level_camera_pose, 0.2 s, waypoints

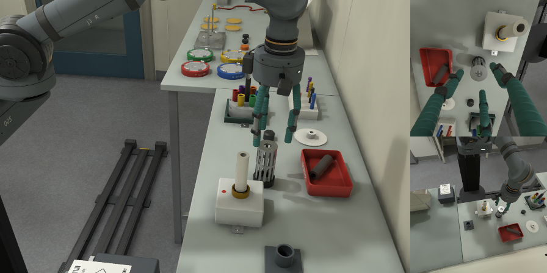R 151 474 746, -1 100 0, -74 0 -67, 70. Base. Camera 613, 1 54 84, 100 -1 0
R538618436499600500426500433070 B500500500

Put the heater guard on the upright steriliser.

R538630437500600500426500433067
